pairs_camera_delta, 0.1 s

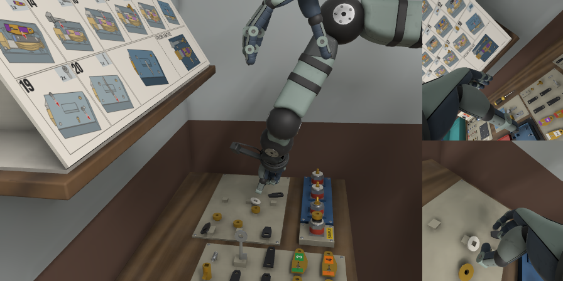R 127 123 1034, -23 89 40, 39 -30 87, 20, tips 14 17 90, 14 62 91, 5 37 62, -8 34 55. L 103 -117 551, 6 94 34, 99 -3 -10, 81, tips 13 10 103, 18 -89 104, 3 -89 105, -11 -90 102. Base. Camera 1320, -6 -94 -34

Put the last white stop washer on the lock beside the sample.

R: position x=-17 y=+14 z=-3 rotation rx=-0.5 ry=+2.6 rz=+4.6 grip=+1 thumb thumb_x=+0 thumb_y=+0 thumb_z=+0 index index_x=+0 index_y=+0 index_z=+0 middle middle_x=+0 middle_y=+1 middle_z=+0 ring ring_x=+0 ring_y=+0 ring_z=-1 | L: position x=+0 y=+0 z=+0 rotation rx=+0.0 ry=+0.0 rz=-0.1 | base forward=+0 left=+0 turn_left=+0.0
